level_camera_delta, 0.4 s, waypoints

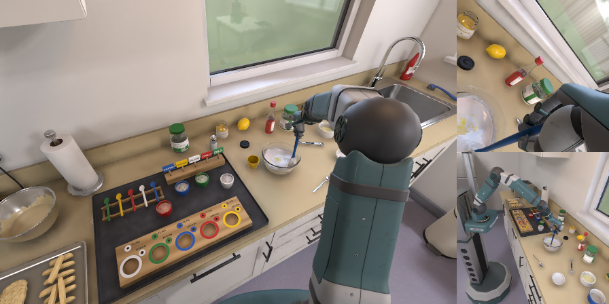R 283 557 672, 17 98 4, -3 -3 100, 0, tips 15 34 124, 25 50 125, 6 48 125. Base. Head -2 44. Camera 752, 0 70 71, 100 0 0

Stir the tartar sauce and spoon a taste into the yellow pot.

R441505555500488500500t503513496i495489495m500496498 B500500500
